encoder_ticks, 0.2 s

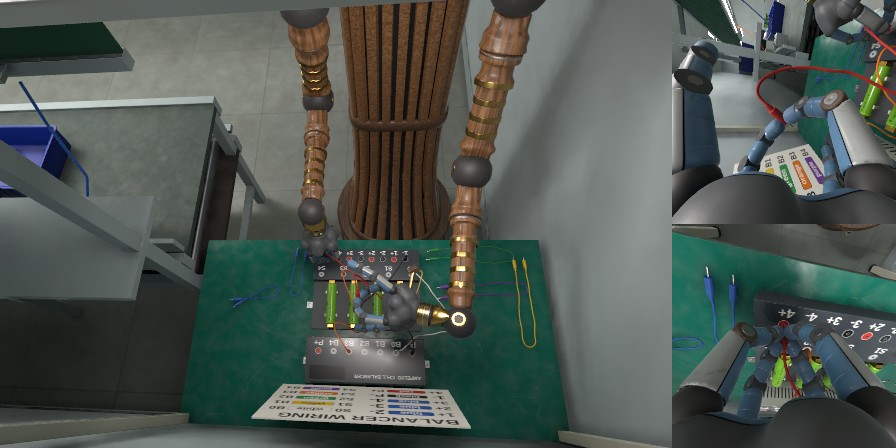R joints -16 -16 16 110 7 -85 -55, 468 -259 73, 16 5 -99, 55 82 13, 6, tips 0 -13 178, 14 0 179, 1 13 178, -12 0 178. L joints -13 30 7 60 74 -98 -35, 674 -134 326, -25 -94 -22, -78 33 -53, 4, tips 0 12 161, 116 0 177, 0 -12 161, -116 0 176. Torso joints 623. Base. Camera 934 -63 1466, -39 -11 -92, -4 99 -10
1870,1870,2227,3299,2125,1075,1424,6,0,-13,178,14,0,179,1,13,178,-12,0,178,1896,2387,2130,2732,2887,939,1649,4,0,12,161,116,0,177,0,-12,161,-116,0,176,623,0,0,2048

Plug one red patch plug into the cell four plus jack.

1870,1870,2227,3293,2125,1082,1424,0,0,3,168,-12,-1,162,0,-10,163,13,0,161,1896,2388,2130,2731,2887,939,1649,0,0,2,153,116,0,177,0,4,148,-115,0,177,623,0,0,2048
